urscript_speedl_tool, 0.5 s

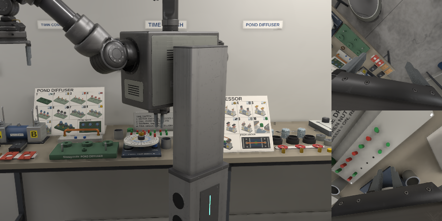R -37 495 1726, 0 100 -1, 92 0 -39, 23. L -584 107 1230, 0 100 0, -77 0 -64, 110. Base. Camera 587, 0 23 97, 100 0 0

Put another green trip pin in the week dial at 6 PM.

speedl(in_tool([0.078, -0.021, 0.098, -0.01, 0.00, 0.44]), a=5) # right
rq_move(202) # right
speedl(in_tool([0.000, 0.000, 0.000, 0.00, 0.00, 0.00]), a=5) # left
rq_move(0) # left
set_base([0.000, 0.000, 0.000])
